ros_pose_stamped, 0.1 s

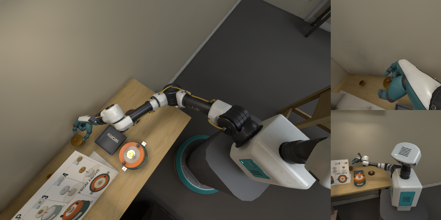R 569 -601 1026, 81 24 -53, 29 -96 0, 29, tips 15 16 124, 16 76 125, 6 44 74, -10 40 66, -21 39 60. Base. Camera 351 -229 1792, -24 -26 -94, -77 63 2
pose: {position: {x: 0.5689, y: -0.6013, z: 1.0259}, orientation: {x: -0.866, y: -0.126, z: -0.478, w: 0.071}}
gripper: {position: 0.0285}
thumb: {thumb_x: 0.0153, thumb_y: 0.0163, thumb_z: 0.1244}
index: {index_x: 0.0157, index_y: 0.0762, index_z: 0.1251}
middle: {middle_x: 0.0060, middle_y: 0.0435, middle_z: 0.0744}
ring: {ring_x: -0.0097, ring_y: 0.0398, ring_z: 0.0656}
little: {little_x: -0.0209, little_y: 0.0386, little_z: 0.0598}
base: {forward: 0.0000, left: 0.0000, turn_left: 0.000}

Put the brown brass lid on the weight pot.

pose: {position: {x: 0.5693, y: -0.6021, z: 1.0253}, orientation: {x: -0.866, y: -0.126, z: -0.478, w: 0.071}}
gripper: {position: 0.0286}
thumb: {thumb_x: 0.0154, thumb_y: 0.0164, thumb_z: 0.1244}
middle: {middle_x: 0.0066, middle_y: 0.0438, middle_z: 0.0746}
ring: {ring_x: -0.0098, ring_y: 0.0399, ring_z: 0.0653}
little: {little_x: -0.0206, little_y: 0.0385, little_z: 0.0598}
base: {forward: -0.0002, left: -0.0001, turn_left: 0.000}
